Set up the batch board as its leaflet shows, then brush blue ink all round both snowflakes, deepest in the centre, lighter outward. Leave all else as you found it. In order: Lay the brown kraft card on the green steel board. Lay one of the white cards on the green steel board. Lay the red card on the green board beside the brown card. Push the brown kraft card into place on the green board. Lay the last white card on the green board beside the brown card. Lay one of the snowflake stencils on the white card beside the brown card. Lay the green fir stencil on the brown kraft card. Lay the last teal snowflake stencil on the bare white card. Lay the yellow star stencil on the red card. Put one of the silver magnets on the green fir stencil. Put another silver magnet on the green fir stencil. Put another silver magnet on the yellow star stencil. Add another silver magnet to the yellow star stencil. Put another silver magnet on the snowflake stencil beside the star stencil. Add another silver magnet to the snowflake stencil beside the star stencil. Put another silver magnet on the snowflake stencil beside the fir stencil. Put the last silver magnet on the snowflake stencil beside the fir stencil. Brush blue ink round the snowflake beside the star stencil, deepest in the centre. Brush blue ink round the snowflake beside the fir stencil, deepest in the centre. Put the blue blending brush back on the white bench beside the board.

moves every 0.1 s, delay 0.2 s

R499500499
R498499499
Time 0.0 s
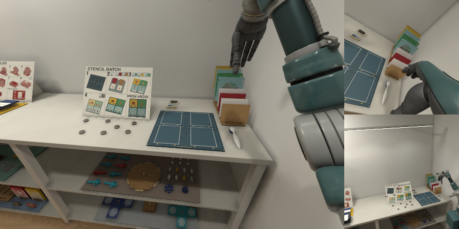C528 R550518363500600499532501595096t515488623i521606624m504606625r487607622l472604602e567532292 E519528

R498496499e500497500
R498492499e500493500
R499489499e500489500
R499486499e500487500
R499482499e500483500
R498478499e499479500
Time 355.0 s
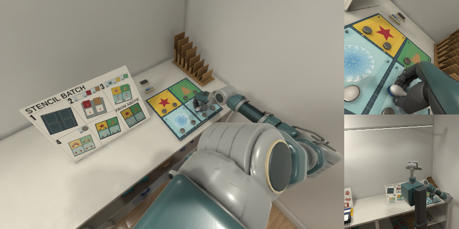C557 R542661367500600500440500580015t515528624i526558626m506557625r490543556l478542551e598597279 E451557

R465481528500506500500
R454492537500508500500t503517495
R448498542500509500500
R448499542500510500500t503520494i496483493m500498499
R449498542501510499500t504522493i496482493m500496499
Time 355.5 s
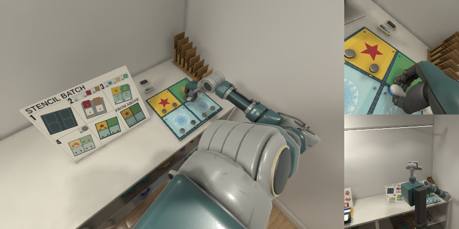C557 R527652379500600500447500585015t516528625i525559626m505557625r490543556l478542551e593598292 E451557

R449498541501510500500t505525492i496481492m500495498
R449498541501509500500
R449499541501509500500t505524492
R449499541501509500500i495480492
R447500539501509501500
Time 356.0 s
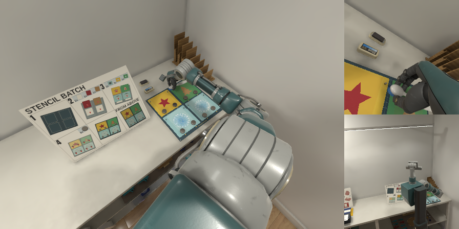C557 R504652399500600499461501592015t516529624i525559626m505557625r490543556l478542551e571604316 E451557

R444499534501508501500
R441498528500507501500
R441496520501505500500
R444495512501503500500
R455495505
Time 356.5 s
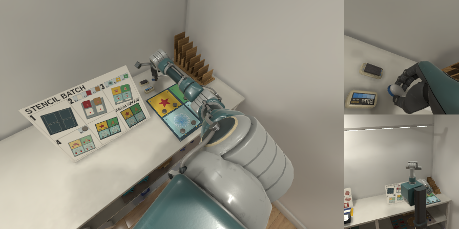C557 R475651419500600499476501597015t516529624i525559626m505557625r490543556l478542551e537606330 E451557

R467496501
R482498499t504520493i496481492m500498498
Rt504516495i496484494m501499499
hold
hold
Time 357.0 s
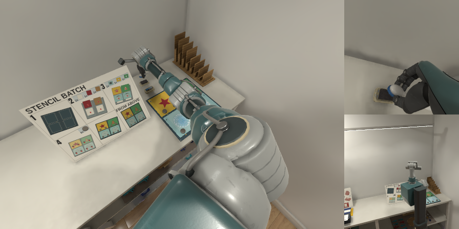C557 R458649422500600500477500597015t515529624i526559626m505557625r490543556l478542551e516600333 E451557

Rm500498499
hold
R501498498
hold
hold
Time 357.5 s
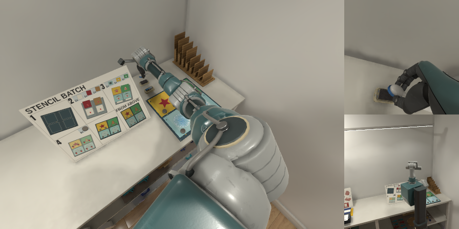C557 R457649422500600500477500597016t516528624i524560626m506558625r490543556l478542551e516601333 E451557

hold
R500509498
R500518498
R500522497
R500518498
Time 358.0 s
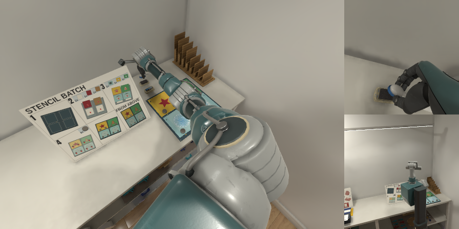C557 R458652422500600500477500597016t516528624i524560626m506558625r490543556l478542551e516601333 E451557

R500515498
R500512498
R501506498
R501502498
Rt503519495i497483493m500497499
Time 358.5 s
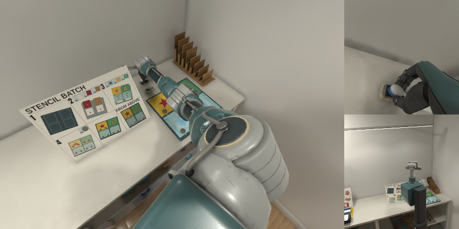C557 R457660422500600500477500597016t516528624i524560626m506558625r490543556l478542551e514602332 E451557

Rt504522493i496482492m500496498
Rt504524492i496481491m499494497
R501496498i496481492
R501485498m500495498
R508476498t505521494i496483493m500497499
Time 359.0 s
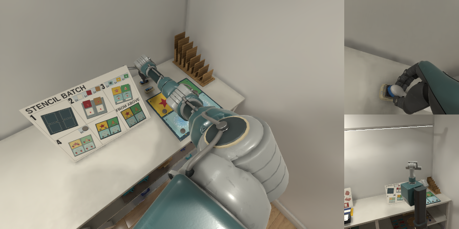C557 R457660423500600500477500597015t515528624i524559626m506557625r490543556l478542551e513602332 E451557

R521472497t505517495i496485494m500499499
R539480495t505518495m500498499
R554491492500499500500t505521494i496483493m500497498
R562501484500497500500t506523493i495482493m500495498
R562502474500494500500t506524492i495481492
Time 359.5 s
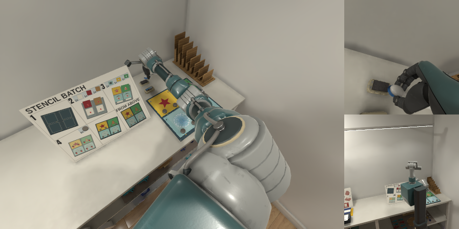C557 R468651421500600500477500597015t515528624i525559626m506558625r490543556l478542551e523603332 E451557

R559500466499492500500
R557499463499490500500
R555499462499490500500
R555500462500490500500
R555500461500490500500
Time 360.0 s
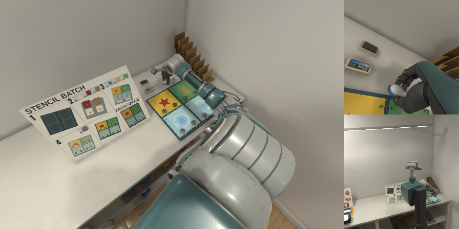C557 R495651409500600500467500595015t515529624i525559626m506557625r490543556l478542551e557607322 E451557

R556500461499490500500
R556500462499491500500
R556500462499491499500
R555501463499491499500
R553500465499491500500
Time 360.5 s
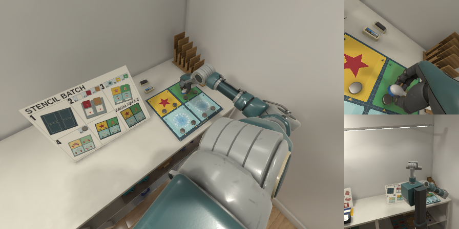C557 R523651391500600500452499588015t515529624i525559626m506557625r490543556l478542551e586599305 E451557

R545501470500493500500
R535500477500495500500
R521500486500497500500e505500482
R510500494t505517495i496484494m500498499e500502493
Rt505516495e498502500
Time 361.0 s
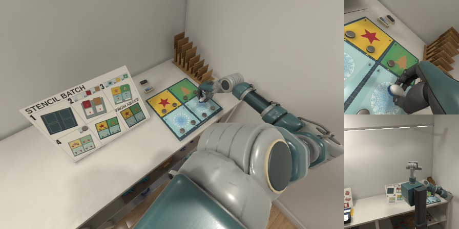C557 R548651374500600501440499580015t515529624i525559626m506557625r490543556l478542551e599593284 E451557

R499500500499500499500
hold
hold
hold
hold
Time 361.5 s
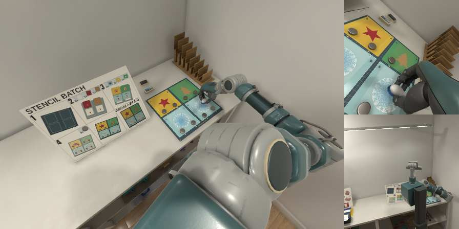C557 R550652373500600500440501580015t516528624i526559626m506557625r490543556l478542551e599593282 E451557

R498500500
hold
R498500500
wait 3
R499509499
R499519499
R500523499
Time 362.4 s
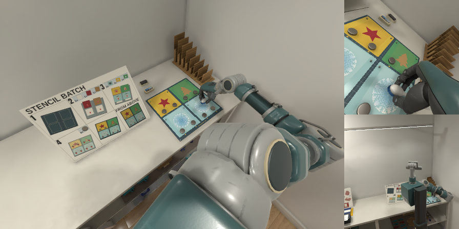C557 R549652374500600500440501580015t516528624i526559626m506557625r490543556l478542551e599594282 E451557

R500519500
R499515500
R499512499
R499507499
hold
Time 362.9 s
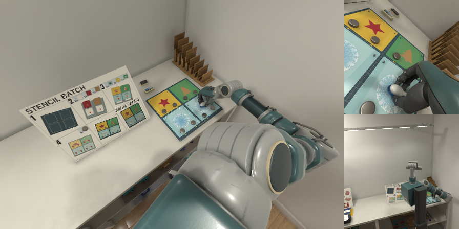C557 R549661374500600499440501580015t516528624i526559626m506557625r490543556l478542551e597597282 E451557

hold
R502501501t504521494i495482493m500497499
R504501503t505522493i495481492m500496498
R503501505t505524492i495480492m500495498
R500501506
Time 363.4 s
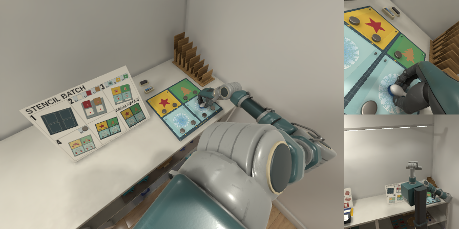C557 R549663374500600500440500580015t516528624i525559626m506557625r490543556l478542551e597597283 E451557

R496501505t505521493i495482492m500497498
R493501504t505523493i495481492m500496498
R491501501t506525492i495480491
R491500497
R493500492
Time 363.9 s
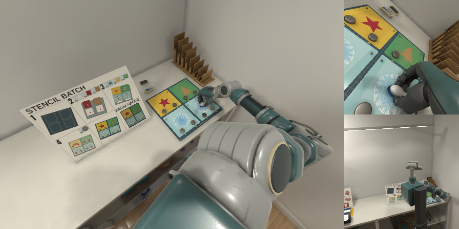C557 R549663376500600499440501580015t515528624i525558626m506557625r490543556l478542551e596597285 E451557

R496500489
R501500489t508522492i491483492m500497498
R506500490t508525491i491481491m500496498
R511501495t508522493i492482492m500497498
R513501499t507524492i493479491m499495498
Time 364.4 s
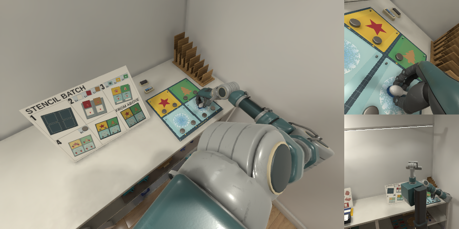C557 R547663373500600500440501580014t514529624i528558626m506557625r490543556l478542551e596598283 E451557

R511501506
R508501512t506522493i496480492m500497498
R501501516t504524492i497479491m500497498
R494501516
R486501511t502525492
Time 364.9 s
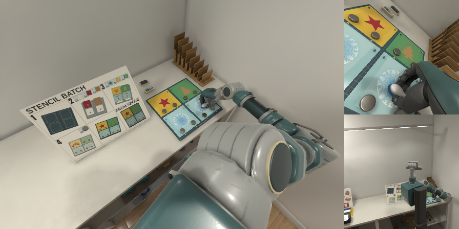C557 R552663375500600500440500580015t518528625i523560626m506556625r490543556l478542551e597597283 E451557

R482501505t504525492i494479491
R480500497
R482500490
R488500484501500500500t509522493i490484493m500497499
R495500480t510524492i489483492m500496498
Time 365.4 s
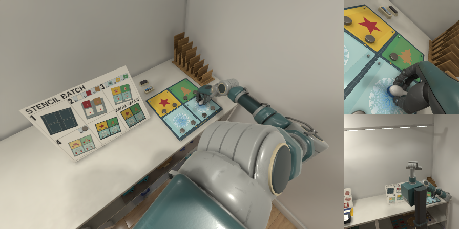C557 R547663379500600499440501580013t514528624i530556625m506557625r490543556l478542551e595598288 E451557

R502500480t510521493i492483493m500497499
R508501482t507524492i498481492
R513501486t501526491
R517501490i496479491
R519501497t501525491
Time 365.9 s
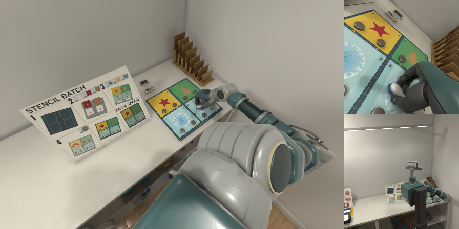C557 R545663371500600500440500580015t520528625i524560626m506556624r490543556l478542551e597598281 E451557

R519502504t503524492
R514501511
R508501517t506523492i492479490m500495498
R505501520
R505501520
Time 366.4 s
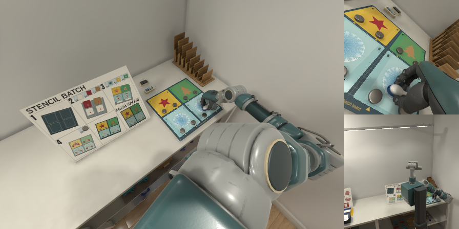C557 R554663370500600500440500580014t515529624i527559626m506557625r490543556l478542551e599596279 E451557

R502501519t503525492i503482493m500493495
R498500518t498525492
R491500517
R485501514t495525492i501481493m500496498
R481501509
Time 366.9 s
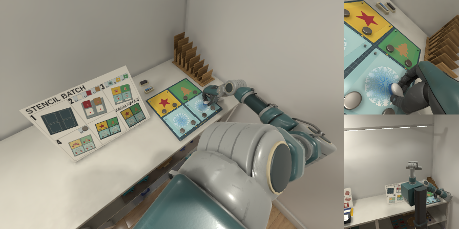C557 R555663380500600500440500580015t521527625i520559626m506554623r490543556l478542551e597596287 E451557

R479501504
R479501499t503526492i495484493m499492497
R479501495t508525492m499491496
R480501490
R482501486
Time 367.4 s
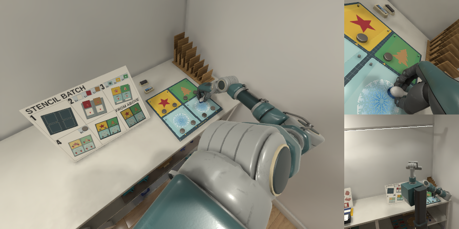C557 R547663384500600500440500580014t510528624i526556625m506557624r490543556l478542551e594597292 E451557

R485501482
R490501480
R494501479
R498501478t506526492m500493497
R503501479
